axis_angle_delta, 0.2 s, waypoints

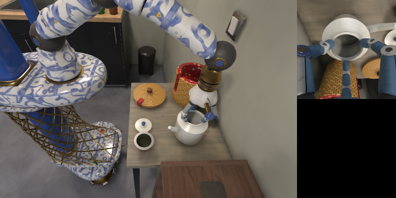R 610 -217 141, 1 1 -100, -83 56 0, 58, tips 0 -36 145, 34 19 146, -32 17 146. Base. Camera 412 -557 591, 4 68 -73, 100 -2 4

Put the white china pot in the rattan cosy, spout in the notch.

position: 0.0 0.2 1.9; gripper: 4.4; thumb: 0.0 2.1 -0.7; index: -2.9 -1.6 -1.2; middle: 2.8 -1.5 -1.2
base: 0.0 0.0 0.0
